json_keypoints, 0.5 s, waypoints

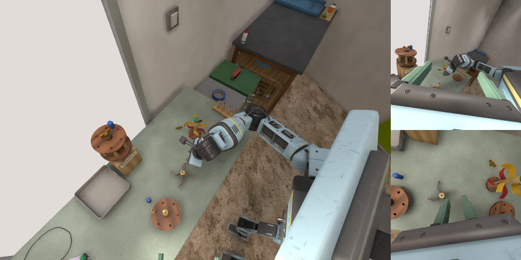R 519 -229 987, 38 -12 -92, 9 -98 17, 28. L 399 118 1297, 28 -95 -11, -95 -29 10, 110. Base. Camera 424 75 1757, 13 -50 -86, -94 -34 5
{"right": {"points": [473.1, -214.0, 1096.6, 516.4, -205.2, 982.5, 520.9, -252.7, 990.8]}, "left": {"points": [365.1, 232.6, 1310.6, 336.7, 99.3, 1303.3, 460.4, 137.0, 1290.5]}, "base": [0.0, 0.0, 0.000]}

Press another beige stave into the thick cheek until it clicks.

{"right": {"points": [392.5, -373.3, 1068.3, 453.8, -392.5, 964.1, 437.1, -437.0, 973.8]}}
